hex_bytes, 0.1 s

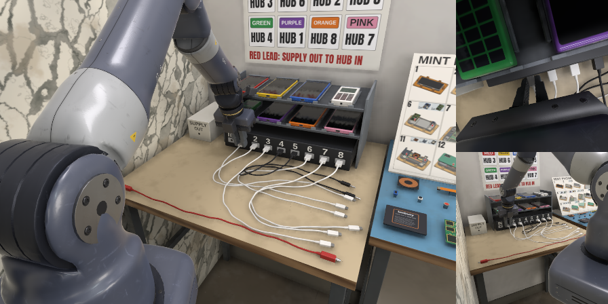R 11 434 834, 15 95 27, 87 0 -49, 15. Base. Camera 471, -3 49 87, 100 7 0

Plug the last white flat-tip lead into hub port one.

800800800800800800BAD800800800
